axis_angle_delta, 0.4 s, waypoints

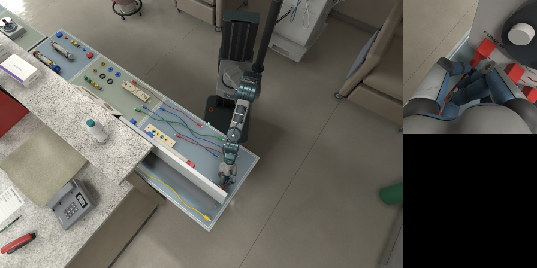R 771 30 881, 56 -1 -83, -45 -84 -29, 0, tips 0 -10 156, -16 0 125, 0 9 158, 23 0 96. Base. Camera 1086 -26 2247, -40 -9 -91, -15 99 -3

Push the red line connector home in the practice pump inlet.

position: 0.1 0.2 -0.1; rotation: -0.50 -0.78 -0.37 0.2; thumb: 0.0 1.1 -0.5; index: -0.4 0.0 -0.5; middle: 0.0 -1.1 -0.6; ring: 0.1 0.0 0.3
